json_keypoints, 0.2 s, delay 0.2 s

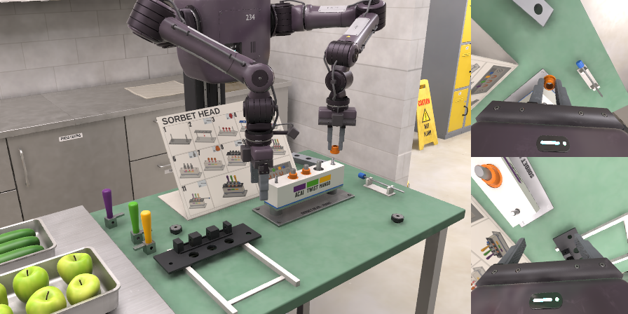R 498 -210 118, 0 0 -100, 90 -43 0, 98. L 426 148 132, 0 0 -100, 71 71 0, 22. Base. Camera 1336 -859 604, -77 53 -36, 57 82 -2
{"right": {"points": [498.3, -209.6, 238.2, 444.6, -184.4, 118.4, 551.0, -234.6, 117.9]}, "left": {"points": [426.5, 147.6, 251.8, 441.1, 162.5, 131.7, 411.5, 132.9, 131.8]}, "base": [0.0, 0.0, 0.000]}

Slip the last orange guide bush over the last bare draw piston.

{"right": {"points": [510.5, -302.9, 212.0, 453.2, -290.3, 91.9, 568.4, -314.9, 92.1]}, "left": {"points": [459.3, 63.8, 282.8, 469.4, 73.9, 162.8, 449.0, 53.5, 162.8]}, "base": [-0.1, 0.0, 0.000]}
